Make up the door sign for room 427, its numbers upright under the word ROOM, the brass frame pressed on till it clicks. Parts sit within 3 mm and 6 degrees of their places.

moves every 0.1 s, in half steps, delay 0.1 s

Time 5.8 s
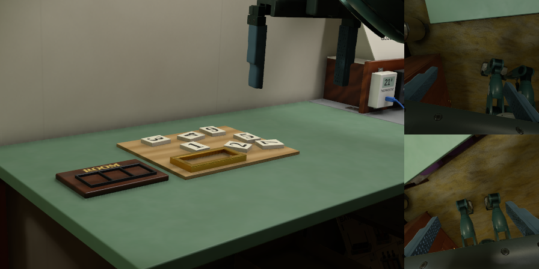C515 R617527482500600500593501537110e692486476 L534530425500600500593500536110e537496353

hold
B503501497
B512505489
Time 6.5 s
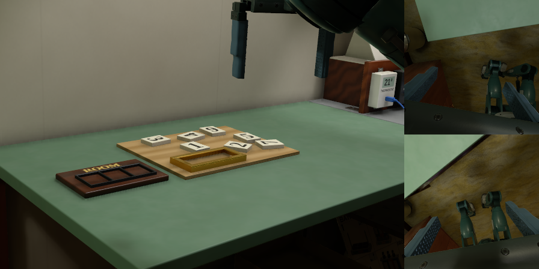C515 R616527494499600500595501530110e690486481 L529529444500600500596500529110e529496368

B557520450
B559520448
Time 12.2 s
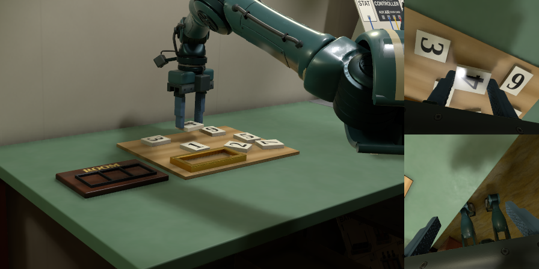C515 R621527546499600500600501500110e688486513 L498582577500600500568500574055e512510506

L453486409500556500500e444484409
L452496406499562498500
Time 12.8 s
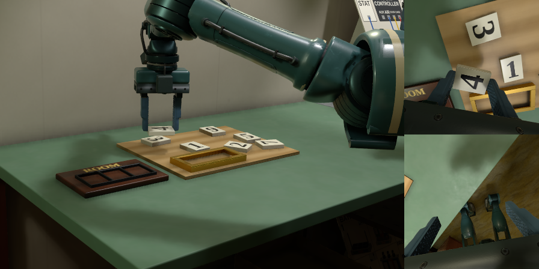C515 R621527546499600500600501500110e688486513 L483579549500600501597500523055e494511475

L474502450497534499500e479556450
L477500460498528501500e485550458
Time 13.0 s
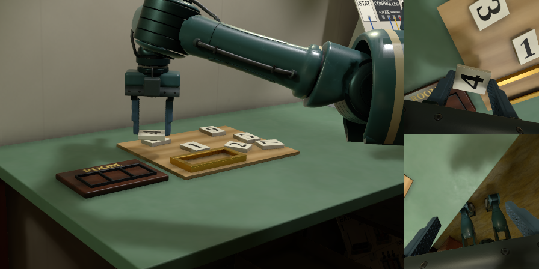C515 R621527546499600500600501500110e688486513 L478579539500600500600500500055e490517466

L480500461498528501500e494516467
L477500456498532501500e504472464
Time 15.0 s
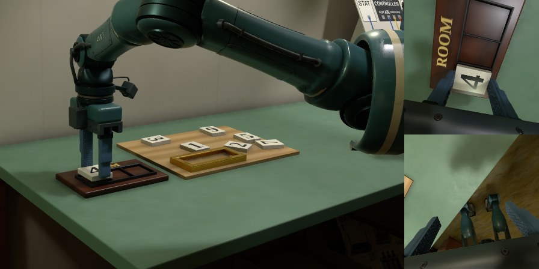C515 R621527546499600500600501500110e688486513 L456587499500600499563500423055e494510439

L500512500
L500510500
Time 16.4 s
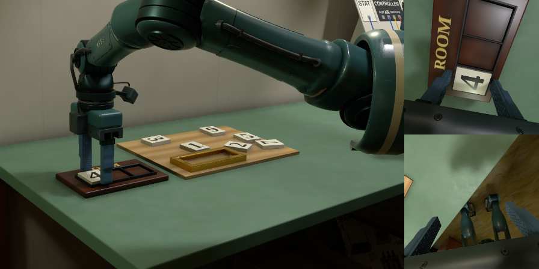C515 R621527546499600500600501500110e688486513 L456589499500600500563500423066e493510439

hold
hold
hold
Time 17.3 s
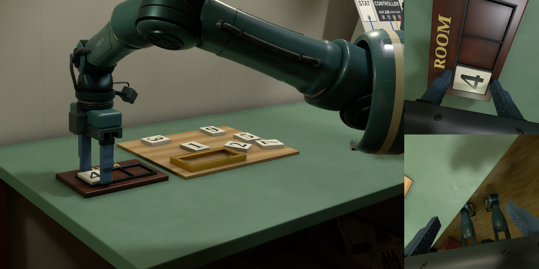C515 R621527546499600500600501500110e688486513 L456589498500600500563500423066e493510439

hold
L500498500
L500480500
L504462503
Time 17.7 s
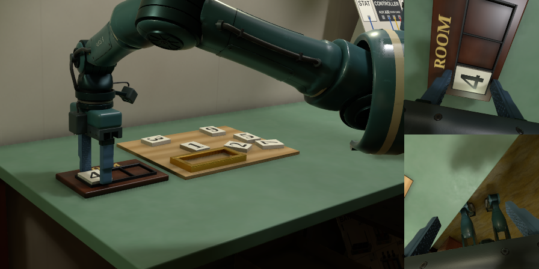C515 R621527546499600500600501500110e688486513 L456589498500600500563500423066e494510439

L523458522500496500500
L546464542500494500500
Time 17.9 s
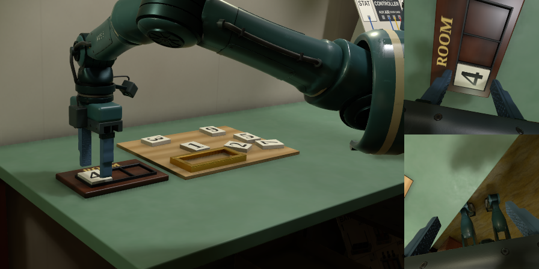C515 R621527546499600500600501500110e688486513 L457585499500600500563500423066e494509438

L563476557500490500500
L572488566500486500500
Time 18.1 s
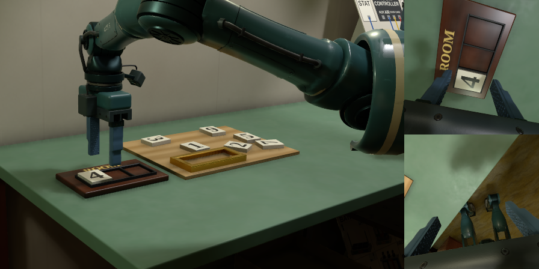C515 R621527546499600500600501500110e688486513 L461581503500600500565500424066e494508439

L577496571502484499500e490510537
L577500571502484499500e488516542
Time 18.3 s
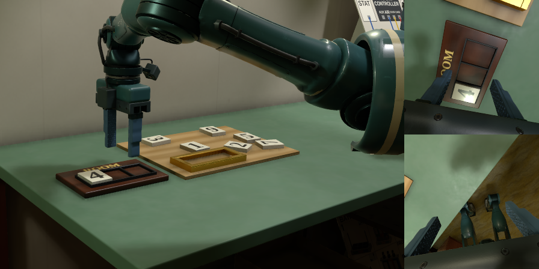C515 R621527546500600500600500500110e688486513 L469579510499600500569500428066e493509442

L576500569500482500500
L572500566500484500500
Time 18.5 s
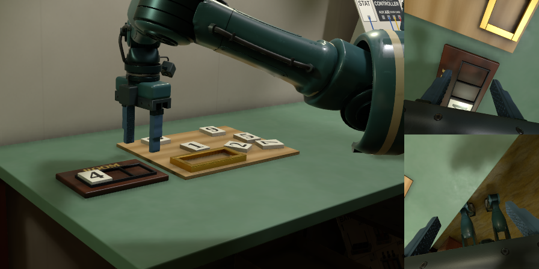C515 R621527546500600500600500500110e688486513 L478579518500600500573500432066e492510446

L558500556502488499500
L544500542502490499500
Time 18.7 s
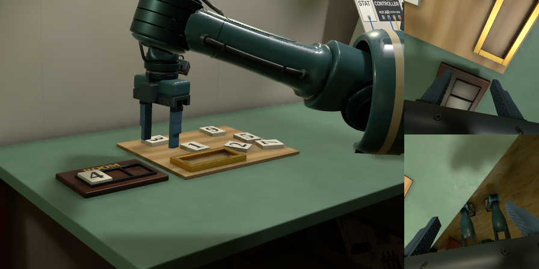C515 R621527546500600500600500500110e688486513 L484579524499600499577500436066e490515452

L539500536500492500500e487572536
L535500534500492500500e489626544
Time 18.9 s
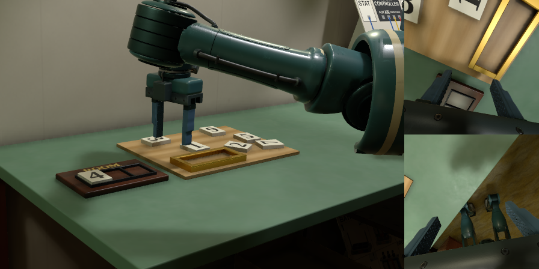C515 R621527546500600500600500500110e688486513 L491579531500600500580500440066e489521456

L532502531502492499500e503666559
L532502531502490499500e518634565
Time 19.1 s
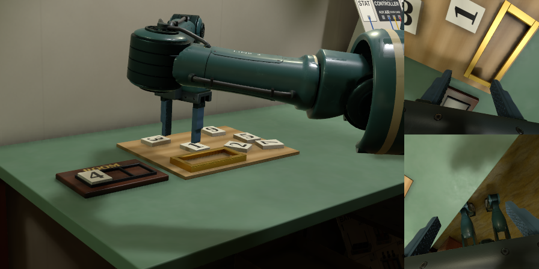C515 R621527546499600500600501500110e688486513 L494579533499600499581500441066e487534461

L536498535500492500500e520574561
L535498534500494500500e518536552
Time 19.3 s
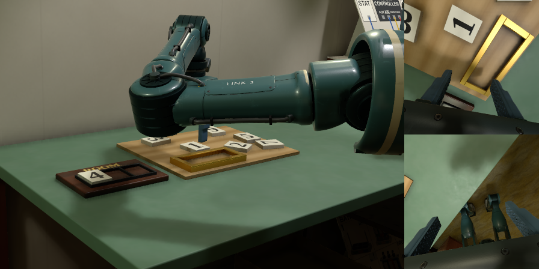C515 R621527546500600500600500500110e688486513 L498580537500600500583500445066e489549467

L540498538500492500500e518522552
L557500554500488500500e525514570
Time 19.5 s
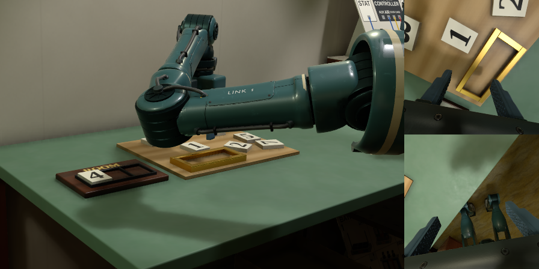C515 R621527546499600500600501500110e688486513 L502579541500600500585500447066e491554473

L573500568501486502500e531510578
L579500570501486502500e537506580
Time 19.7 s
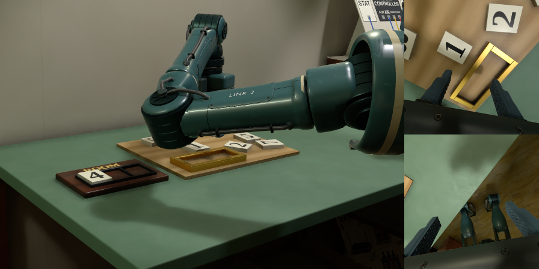C515 R621527546500600500600500500110e688486513 L508579547500600500587499451066e493555480

L575504567500486500500e538500575
L567510560502488499500e534494561
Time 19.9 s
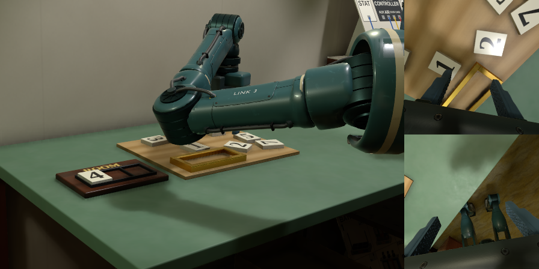C515 R621527546500600500600500500110e688486513 L516580554500600500590500456066e498556489

L552518548502490499500e524490542
L527528527e506486515
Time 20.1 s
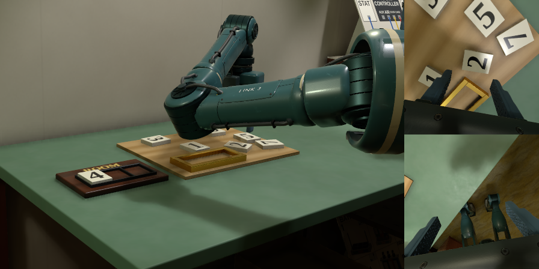C515 R621527546500600500600500500110e688486513 L524581561500600499592500460066e502555497

L509530509502496499500e495488498
L500516500e495498494
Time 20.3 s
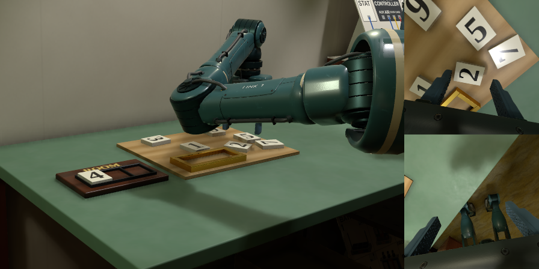C515 R621527546499600500600501500110e688486513 L527584565500600499593500463066e503554499

hold
hold
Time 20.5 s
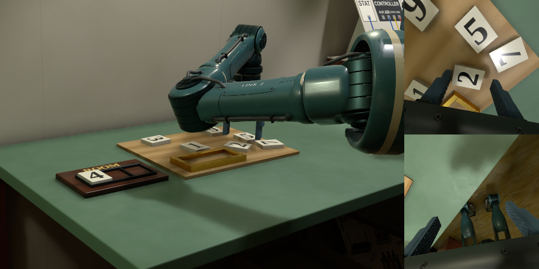C515 R621527546500600500600500500110e688486513 L527586565500600500593500464066e502554498

L496508497
L491514496e493496490
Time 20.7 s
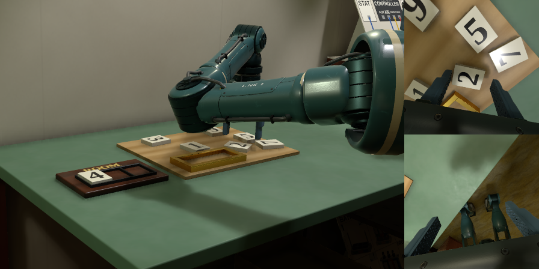C515 R621527546499600500600501500110e688486513 L527586565500600500593500464066e502554498

L491514496e490490489
L494510496e491488491
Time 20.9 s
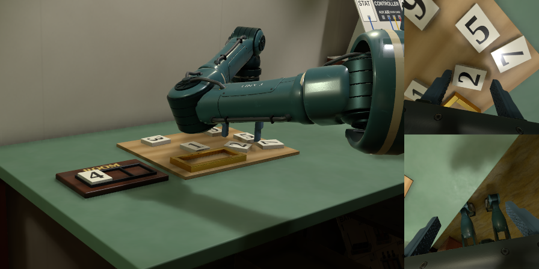C515 R621527546499600500600501500110e688486513 L526587564500600500593500464066e501554497

L496510497
L496508497
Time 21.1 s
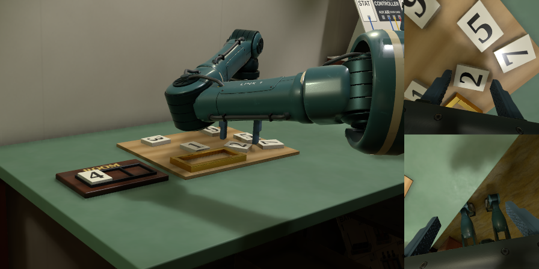C515 R621527546499600500600501500110e688486513 L526588564500600500593500464066e500552496

L499512498
L500512500
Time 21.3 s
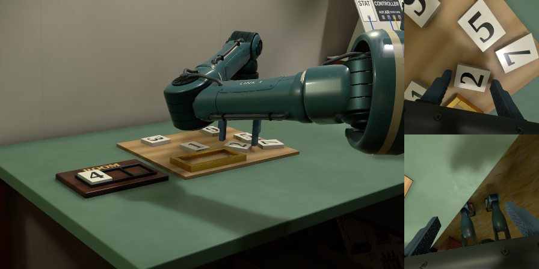C515 R621527546499600500600501500110e688486513 L525589563500600500593500464066e500552495

L500510500
hold
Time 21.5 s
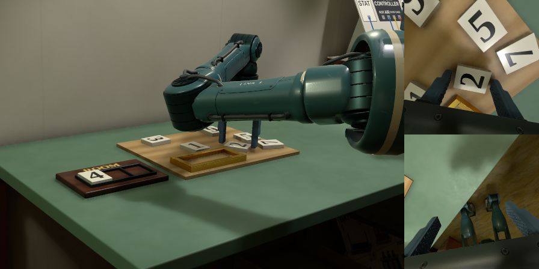C515 R621527546499600500600501500110e688486513 L525591563500600500593500464066e500553495

hold
L500500500498498501478
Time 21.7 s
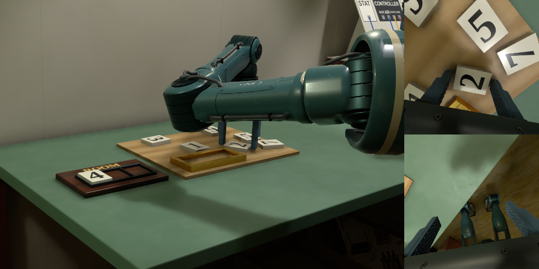C515 R621527546499600500600501500110e688486513 L525591563500600500593500464066e500553495

hold
L500500500500500500500
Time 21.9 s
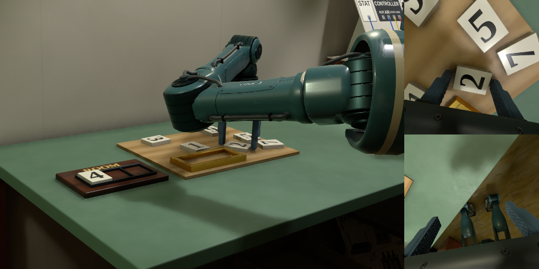C515 R621527546499600500600501500110e688486513 L525591563500600500593500464066e500553495

hold
hold
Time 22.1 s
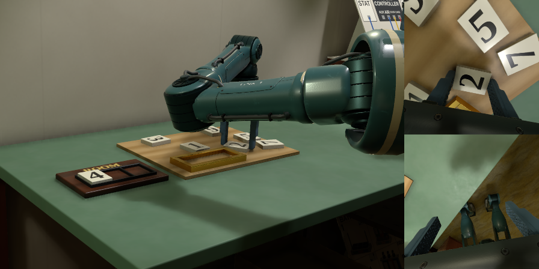C515 R621527546499600500600501500110e688486513 L525591563500600500593500465055e500553495

hold
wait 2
L500480500
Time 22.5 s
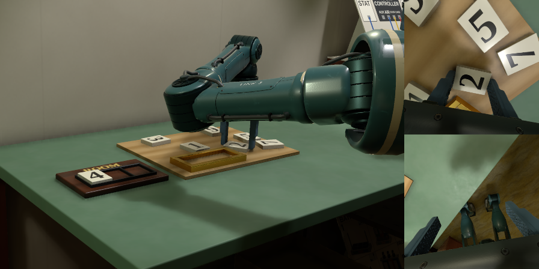C515 R621527546499600500600501500110e688486513 L525591563500600500593500464055e500553495

L496462497
L481454481500504500500
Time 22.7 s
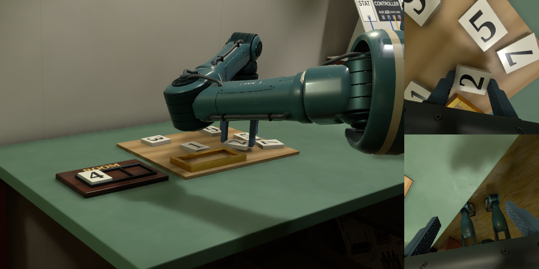C515 R621527546499600500600501500110e688486513 L525588563500600500593500464055e500552496

L459460460500508500500
L440472445500512500500
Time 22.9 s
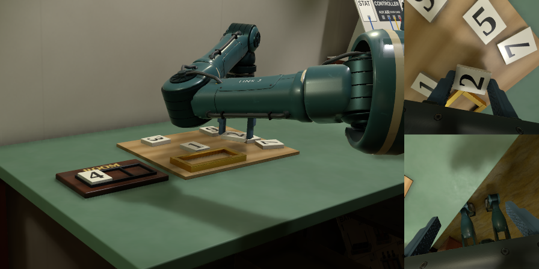C515 R621527546499600500600501500110e688486513 L522584560500600500593500462055e499551494

L430486435500516500500
L426494430500518500500
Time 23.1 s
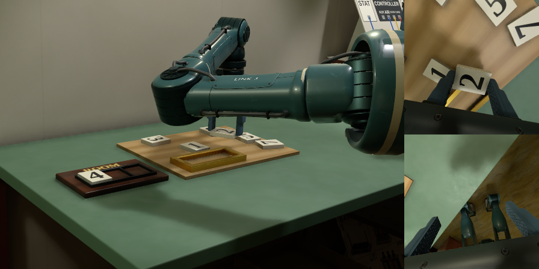C515 R621527546499600500600501500110e688486513 L515581554500600500591500458055e495548488

L426498430498518501500
L426500430497518499500
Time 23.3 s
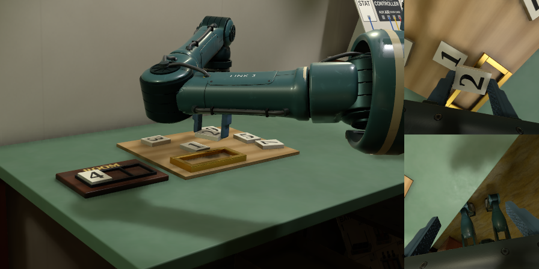C515 R621527546499600500600501500110e688486513 L507581546500600500587501452055e491545478

L427500432499518498500
L426500430500518500500
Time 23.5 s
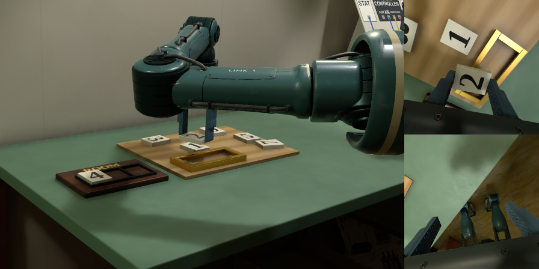C515 R621527546499600500600501500110e688486513 L499581539500600500584500446055e488540469

L426500430500518500500
L426500430498518501500
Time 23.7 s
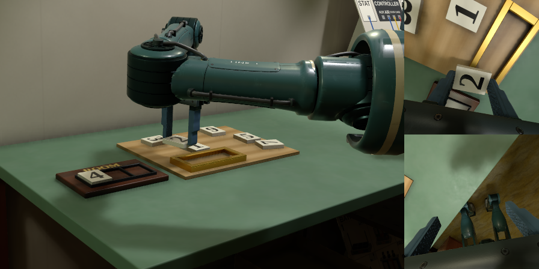C515 R621527546499600500600501500110e688486513 L491581531500600500580500440055e487535459

L426500430498518501500
L427502432500520500500e511468438
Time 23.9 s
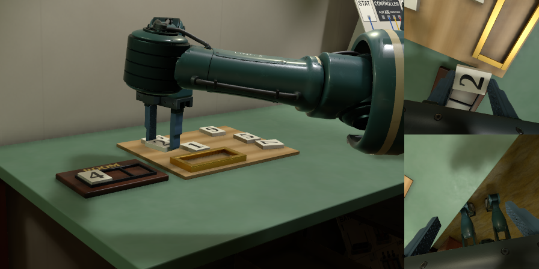C515 R621527546499600500600501500110e688486513 L483581523500600500576500435055e488529451

L427502432500520500500
L434506437500516500500
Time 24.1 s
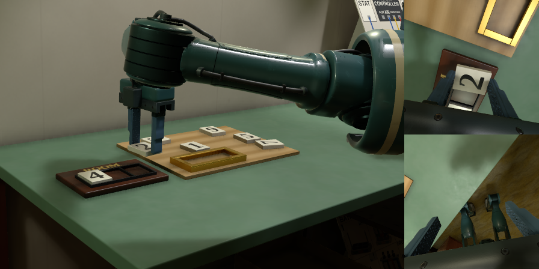C515 R621527546499600500600501500110e688486513 L475581516500600500570500429055e489525444

L445510445498514501500
L465518466498510501500
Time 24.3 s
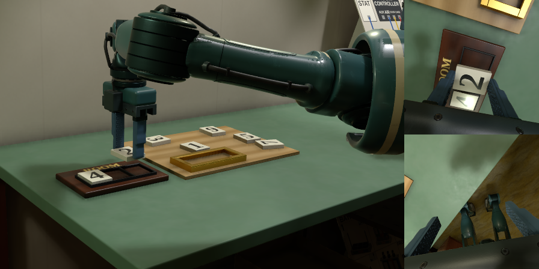C515 R621527546499600500600501500110e688486513 L468582509500600500566500425055e490522439

L484526486500506500500
L496520497
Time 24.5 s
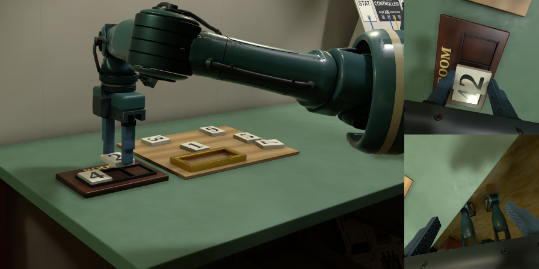C515 R621527546499600500600501500110e688486513 L465584506500600500564500423055e491521437

hold
hold
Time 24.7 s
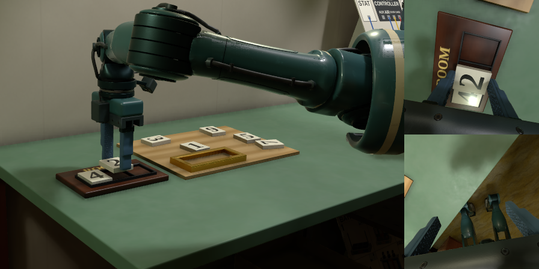C515 R621527546499600500600501500110e688486513 L465586506500600500563500423055e491521437

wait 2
L502506499
L501514497
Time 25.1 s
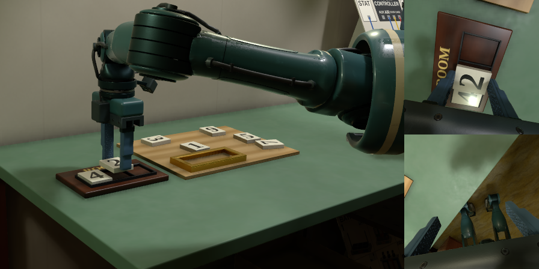C515 R621527546499600500600501500110e688486513 L465586506500600500563500423055e491521437

L501514497
L500512500
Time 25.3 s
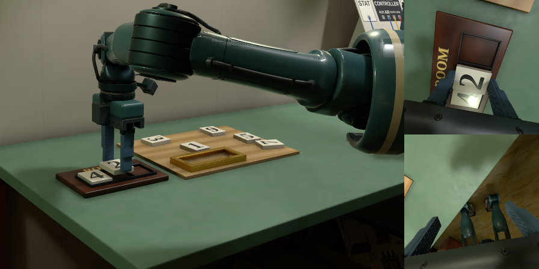C515 R621527546499600500600501500110e688486513 L465587506500600500563500423055e491521437

L500510500
L500510500
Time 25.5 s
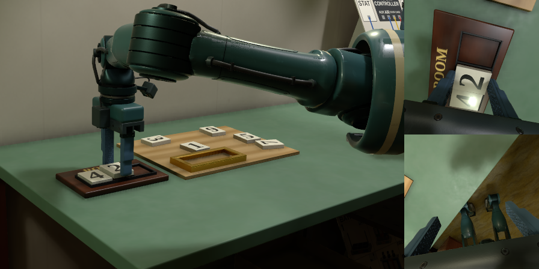C515 R621527546499600500600501500110e688486513 L465588505500600500563500423055e491521437

hold
hold
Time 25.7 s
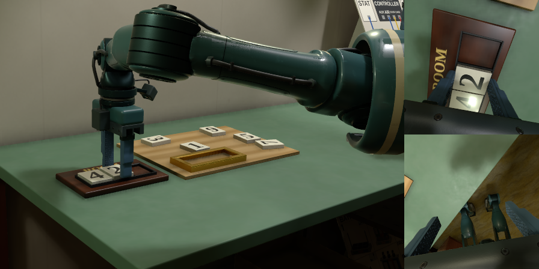C515 R621527546499600500600501500110e688486513 L465590505500600500563500423055e491521437

hold
L500500500500498500511
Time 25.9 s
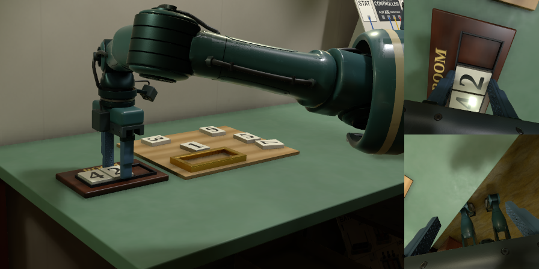C515 R621527546499600500600501500110e688486513 L465590505500600500563500423055e491521437

hold
hold
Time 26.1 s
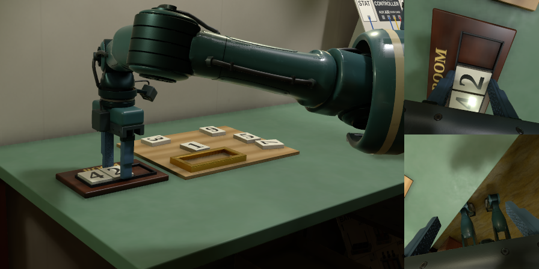C515 R621527546499600500600501500110e688486513 L465590505500600500564500423060e491521437

hold
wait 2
L500478500
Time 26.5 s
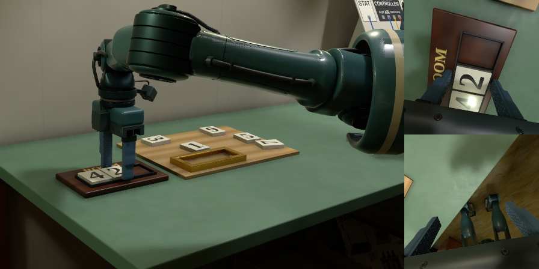C515 R621527546499600500600501500110e688486513 L465590505500600500564500423066e491521437

L505458504
L528456524500492500500
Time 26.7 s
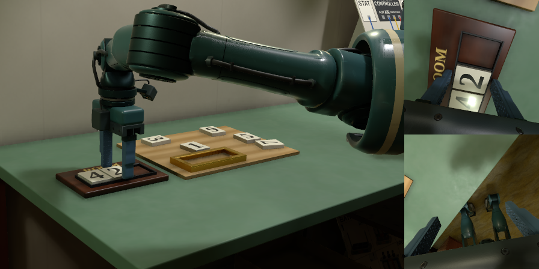C515 R621527546499600500600501500110e688486513 L465588505500600500564500423066e491521437

L555464546500484500500
L574478561500474500500
